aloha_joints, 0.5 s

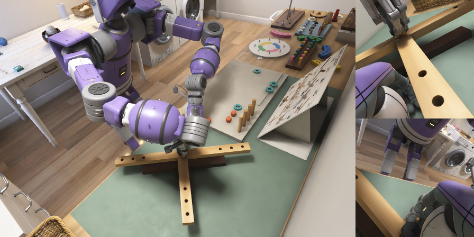R joints 119 28 -101 51 127 -104 -125, 539 -189 106, -1 0 -100, -85 52 0, 25, tips 14 28 124, 25 67 125, 6 67 125, -10 41 59. L joints 106 29 -100 104 61 -41 39, 471 -58 19, -13 -11 -98, -65 76 0, 20, tips 15 -29 124, 24 -64 125, 6 -65 125, -10 -40 66. Torso joints 387. Base. Camera 876 -542 736, -49 52 -70, 79 61 -10
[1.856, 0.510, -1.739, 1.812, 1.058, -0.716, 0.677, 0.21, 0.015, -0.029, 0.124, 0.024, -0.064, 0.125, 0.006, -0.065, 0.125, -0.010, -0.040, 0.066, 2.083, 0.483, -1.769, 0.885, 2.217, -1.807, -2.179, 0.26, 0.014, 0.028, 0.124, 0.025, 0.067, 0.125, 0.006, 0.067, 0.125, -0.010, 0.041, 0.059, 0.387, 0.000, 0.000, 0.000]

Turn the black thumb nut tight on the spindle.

[1.859, 0.509, -1.739, 1.812, 1.062, -0.717, 0.674, 0.21, 0.015, -0.029, 0.124, 0.024, -0.064, 0.125, 0.006, -0.064, 0.125, -0.010, -0.040, 0.066, 2.150, 0.900, -1.826, 1.463, 2.236, -1.034, -1.165, 0.11, 0.018, 0.049, 0.117, 0.022, 0.055, 0.121, 0.006, 0.056, 0.121, -0.010, 0.042, 0.056, 0.386, 0.000, 0.000, 0.000]
